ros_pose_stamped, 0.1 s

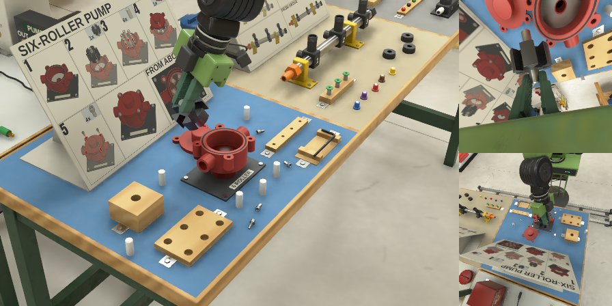R 840 111 147, 29 26 -92, -92 33 -19, 15. Camera 178 902 795, 46 -66 -59, -82 -58 1
pose: {position: {x: 0.8402, y: 0.1115, z: 0.1475}, orientation: {x: -0.577, y: 0.793, z: 0.020, w: 0.195}}
gripper: {position: 0.0153}

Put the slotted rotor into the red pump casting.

pose: {position: {x: 0.8286, y: 0.1058, z: 0.1647}, orientation: {x: -0.568, y: 0.787, z: 0.064, w: 0.233}}
gripper: {position: 0.0074}
